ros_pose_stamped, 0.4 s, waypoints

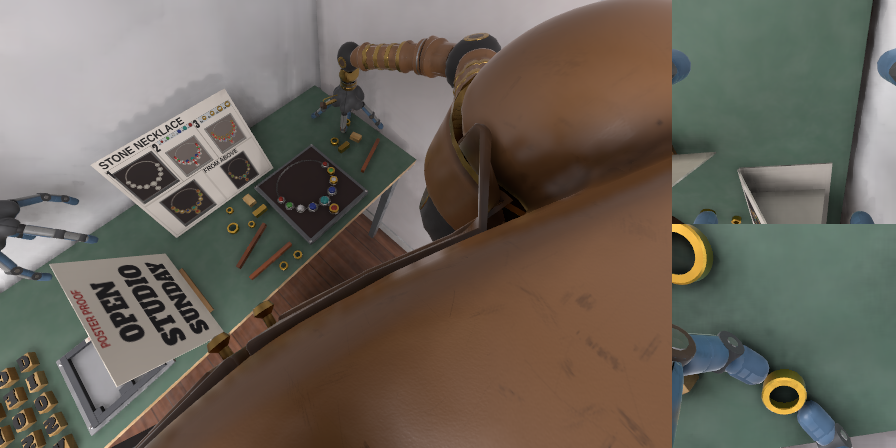R 703 -575 0, 0 0 -100, 64 -77 0, 39, tips 0 -29 163, 143 0 160, 0 29 162, -146 0 157. L 737 417 168, 2 -20 -98, 68 72 -13, 190, tips 0 105 179, 105 0 179, 0 -105 179, -105 0 179. Base. Camera 83 -36 811, 31 -25 -92, -61 -79 0
right_pose: {position: {x: 0.7029, y: -0.5753, z: 0.0000}, orientation: {x: -0.941, y: -0.339, z: 0.001, w: 0.002}}
right_gripper: {position: 0.0392}
right_thumb: {thumb_x: 0.0000, thumb_y: -0.0295, thumb_z: 0.1627}
right_index: {index_x: 0.1433, index_y: -0.0001, index_z: 0.1600}
right_middle: {middle_x: 0.0000, middle_y: 0.0294, middle_z: 0.1624}
right_ring: {ring_x: -0.1461, ring_y: 0.0000, ring_z: 0.1573}
left_pose: {position: {x: 0.7369, y: 0.4175, z: 0.1679}, orientation: {x: 0.364, y: 0.926, z: -0.091, w: 0.048}}
left_gripper: {position: 0.1903}
left_thumb: {thumb_x: 0.0000, thumb_y: 0.1050, thumb_z: 0.1790}
left_index: {index_x: 0.1049, index_y: 0.0000, index_z: 0.1788}
left_middle: {middle_x: 0.0000, middle_y: -0.1049, middle_z: 0.1788}
left_ring: {ring_x: -0.1049, ring_y: 0.0000, ring_z: 0.1788}
base: {forward: 0.0000, left: 0.0000, turn_left: 0.000}

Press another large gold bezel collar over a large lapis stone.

right_pose: {position: {x: 0.7030, y: -0.5749, z: -0.0020}, orientation: {x: -0.941, y: -0.339, z: 0.001, w: 0.002}}
right_gripper: {position: 0.0279}
right_thumb: {thumb_x: 0.0000, thumb_y: -0.0226, thumb_z: 0.1632}
right_index: {index_x: 0.1467, index_y: -0.0001, index_z: 0.1567}
right_middle: {middle_x: 0.0000, middle_y: 0.0236, middle_z: 0.1630}
right_ring: {ring_x: -0.1462, ring_y: 0.0000, ring_z: 0.1572}
left_pose: {position: {x: 0.7371, y: 0.4172, z: 0.1678}, orientation: {x: 0.364, y: 0.926, z: -0.091, w: 0.047}}
left_gripper: {position: 0.1901}
left_thumb: {thumb_x: 0.0000, thumb_y: 0.1051, thumb_z: 0.1790}
left_index: {index_x: 0.1048, index_y: 0.0000, index_z: 0.1793}
left_middle: {middle_x: 0.0000, middle_y: -0.1048, middle_z: 0.1793}
left_ring: {ring_x: -0.1048, ring_y: 0.0000, ring_z: 0.1793}
base: {forward: 0.0000, left: 0.0002, turn_left: 0.000}
